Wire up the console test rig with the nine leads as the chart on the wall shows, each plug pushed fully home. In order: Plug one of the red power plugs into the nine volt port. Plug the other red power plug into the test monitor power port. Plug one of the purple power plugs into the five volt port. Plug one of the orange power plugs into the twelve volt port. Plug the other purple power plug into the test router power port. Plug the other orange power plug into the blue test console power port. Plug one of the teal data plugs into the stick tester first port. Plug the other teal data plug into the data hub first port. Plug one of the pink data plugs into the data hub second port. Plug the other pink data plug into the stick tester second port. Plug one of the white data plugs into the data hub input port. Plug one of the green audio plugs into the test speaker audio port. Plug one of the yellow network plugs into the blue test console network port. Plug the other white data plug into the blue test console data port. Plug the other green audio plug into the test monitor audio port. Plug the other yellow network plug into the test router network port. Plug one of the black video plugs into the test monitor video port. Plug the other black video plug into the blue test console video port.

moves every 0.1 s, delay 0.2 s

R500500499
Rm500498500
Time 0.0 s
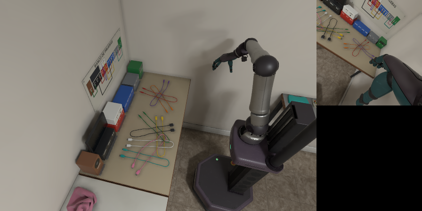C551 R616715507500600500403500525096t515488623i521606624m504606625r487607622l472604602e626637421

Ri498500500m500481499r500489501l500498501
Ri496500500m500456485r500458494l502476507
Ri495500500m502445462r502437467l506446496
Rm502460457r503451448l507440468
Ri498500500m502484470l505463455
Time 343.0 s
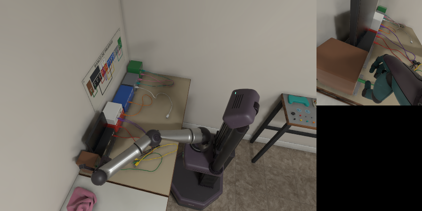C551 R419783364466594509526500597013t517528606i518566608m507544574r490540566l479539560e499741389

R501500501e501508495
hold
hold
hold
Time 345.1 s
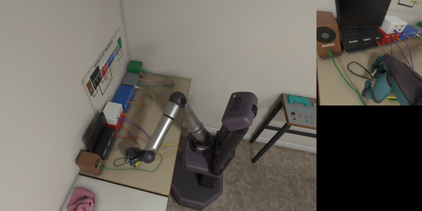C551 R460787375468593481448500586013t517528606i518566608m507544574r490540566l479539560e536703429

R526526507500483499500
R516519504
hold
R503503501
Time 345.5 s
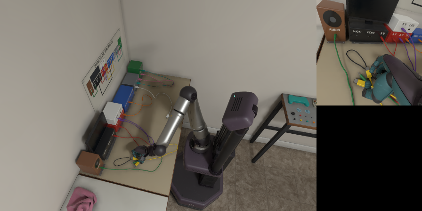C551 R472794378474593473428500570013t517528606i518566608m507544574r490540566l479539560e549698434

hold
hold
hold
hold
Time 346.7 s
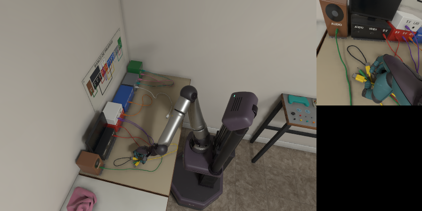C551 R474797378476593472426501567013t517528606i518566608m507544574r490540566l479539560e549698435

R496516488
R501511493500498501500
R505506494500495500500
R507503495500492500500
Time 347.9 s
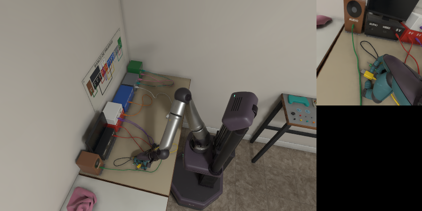C551 R476803369478593469416498554013t517528606i517567607m507544574r490540566l479539560e541701434

Ri499500501
hold
hold
hold
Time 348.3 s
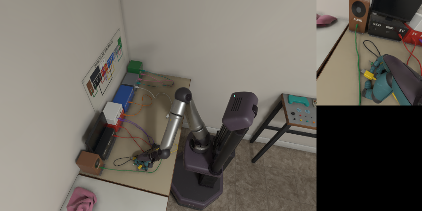C551 R477804368479592468413497550013t517528606i517566607m507544574r490540566l479539560e541701434

hold
Rt500505500i500496500
Ri500495500
R500500501i501495500
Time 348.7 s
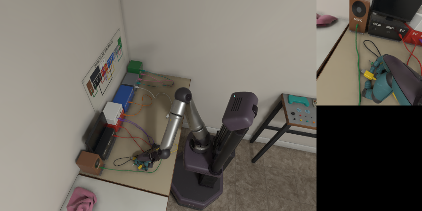C551 R477804368479592468413497550012t517528606i517566608m507544574r490540566l479539560e541701434

Ri501495500
Rt500502500i501495500
Rt500499499i500499499
Rt500502498i500497497m500500498r500500498l500500499
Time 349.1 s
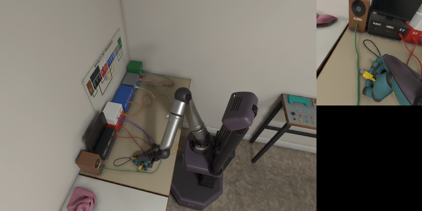C551 R477804368479592468413498550006t517532606i518561608m507544574r490540566l479539560e541701435

Rt501505497i501495496m500500497r500500497l500500497
R501500500t501502499i501497499m500500497
Rt500502499m500500497r500500497l501500497
R501501500t500502500m500500497r500500497
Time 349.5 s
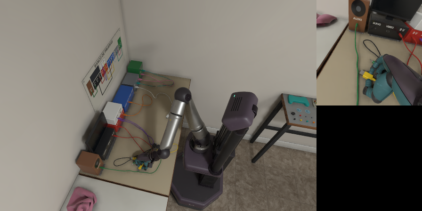C551 R477804368479592468413498550004t517532605i518559607m507544572r490540564l479539558e541701435

R501501501i500496499m500500497l500500498
Rm500500497r500501498l500500498
R501502501t500502499i500495498m500500497r499501498l500501498
R501501501t500503498m500500497r499501498l500501498
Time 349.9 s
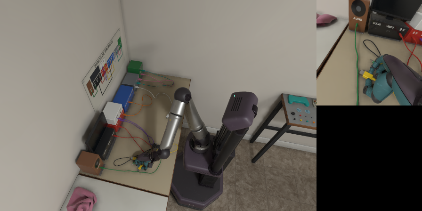C551 R477804368479592468413498550004t518533606i519559608m507544568r491540561l479539555e541701435

Rt500504498i501494497m500500497r500501498l500501498
Ri501493497m500501498r500501498
Rt500505497i501492496l500501499
Rt500506497r500501499l500501499
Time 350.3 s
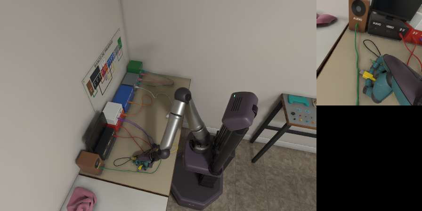C551 R477804368479592468413498550004t518533606i518559608m507544564r490541558l479541552e541701435

Rm500500499r500501499
hold
R501496501r499501499
R501488503
R500478509500503500500t500504498i501493497
R500468518500509500500t500502499i501495498
R500463528500516499500t500501499i501496498m500500501e546483496
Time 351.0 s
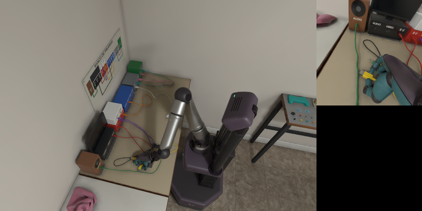C551 R477804369479592468413498550004t518533606i518559608m507545562r490543556l478542551e542701435

R500462535499521499500m500500502r500500501l500500501e547485495
R500464540499523498500e542488497
R500468544499524498500t501502498i501495497e536492498
R500473547499525498500t501503498i501494497m500500499l501500500e528495501
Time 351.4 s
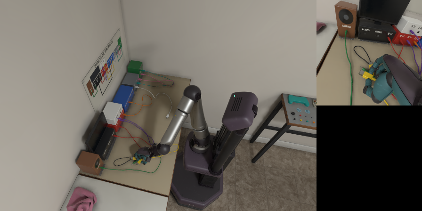C551 R476793376476592471421499561004t518533606i518559608m507545563r490543556l478542551e556696434

R499478549499525499500t500504498i501493497r500500499l501500499e521498503
R499483551499526499500t500505498i501493496e516499504
R498488553499525499500t500506497i501492495
R499492554499526499500t500504498i501493496
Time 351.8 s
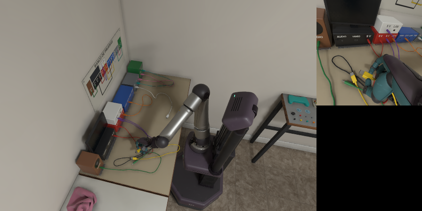C551 R475784391470593477441501580004t518533606i518559608m507545563r490543557l478542552e566693434

R498496555499525499500i501494497
R499498555499526500500t500501499i501496498e502499497
R498499555499526500500e498500500
R498499555499526500500m500500501r500500501l500500501e494501503
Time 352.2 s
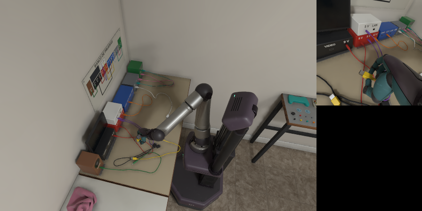C551 R474780408466593485466503594004t518533606i518559608m507545563r490543556l478542551e570693434

R498499554499525500500e491502507
R498499555499525500500e489504511
R499500554498525500500m500500501l501499501e487506514
R498500557499523500500e489507516
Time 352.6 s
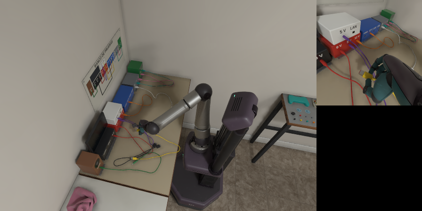C551 R473780426463593494494504600004t518533606i518559608m507545564r490542557l478542552e568693435

R498500561499517500500e495507518
R497499567500510500500e501507519
R498499571e506508521
R498500572e507509523
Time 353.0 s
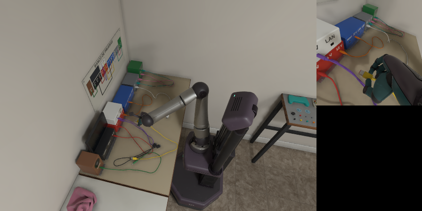C551 R472780444462593501519506598004t518533606i518559608m507545565r490542557l479541553e565695440

R497500573e506511525
R497502573t500502499e504513527
R497505573i501494497m500500499l500501499e502515529
R497511571t500504498r500500499e499518532
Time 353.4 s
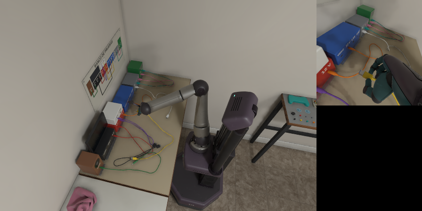C551 R470780467463593503523506597004t518533606i518559608m507545565r490542557l479541553e567698447

R497519568i501493496e496521534
R496528564t500505497i501492496m500500499r500501499l500500499e491525535
R492534558t501506497e486528535
R486533548e481530532
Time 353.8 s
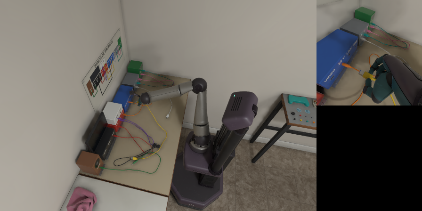C551 R468783490463593502523507597004t518533606i518559608m507545564r490542557l478542552e567704457

R478526534e477527526
R477516520e478522517
R484508509
R493503503t500505497i501493496r500500499
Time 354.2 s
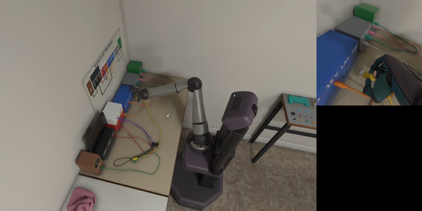C551 R464794507463593502523507597004t518533606i518559608m507545563r490543556l478542551e562713468

Rt500502499i501495498m500500499
R500499499t500501499i501496498m499500500r500499500
Rm500500501r500499501l501500501
Rm500500502
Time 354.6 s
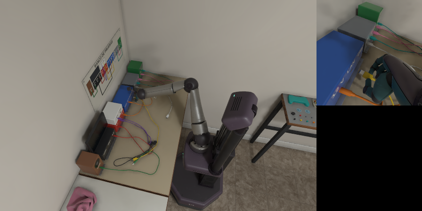C551 R460796510463593503523506597004t518533606i518559608m507545563r490543556l478542551e558716470

Rr500500501
hold
R501498498
hold
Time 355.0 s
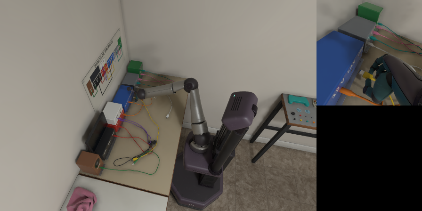C551 R460796510462593503523506597004t518533606i518559608m507545564r490542557l478542552e558716470

hold
hold
R496499500502496500500
R492499501503493499500
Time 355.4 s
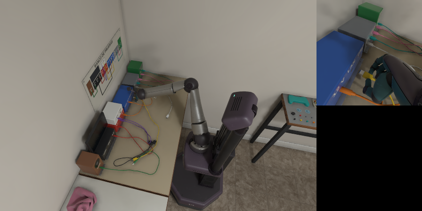C551 R460796509462593503523506597004t518533606i518559608m507545565r490542557l479542552e558716470

R488499502504491499500
R487499503504491499500
R489499502503494500500
R492499502
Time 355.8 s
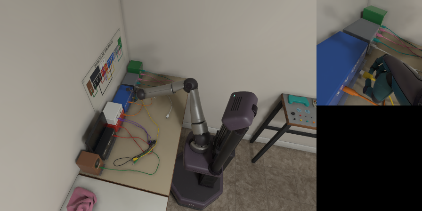C551 R457796510463593503516503599004t518533606i518559608m507545565r490542557l479542552e557716470

R495499501
R496499501
hold
hold
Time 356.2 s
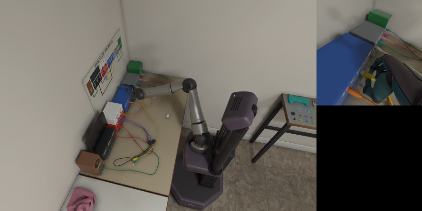C551 R455796511463593503512501599004t518533606i518559608m507545565r490542557l479542552e556718471

hold
R500499499
hold
Rt500505498i501493496m500499501r500500501l500499501
